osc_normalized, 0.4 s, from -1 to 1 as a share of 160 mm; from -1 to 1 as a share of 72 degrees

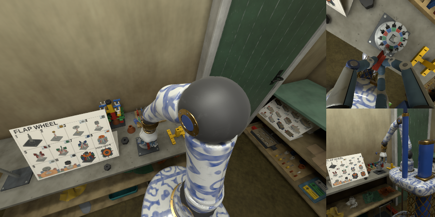R 368 102 133, 12 9 -99, 7 -99 -8, 8, tips 0 -16 146, 8 7 143, -7 7 144. Base. Camera 17 127 748, 67 -21 -72, -30 -96 0

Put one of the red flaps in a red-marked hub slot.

[0.003, 0.002, -0.029, 0.000, 0.000, 0.000, 1.00, 0.000, 0.000, 0.000, 0.000, 0.000, 0.000, 0.000, 0.000, 0.000, 0.000, 0.000, 0.000]
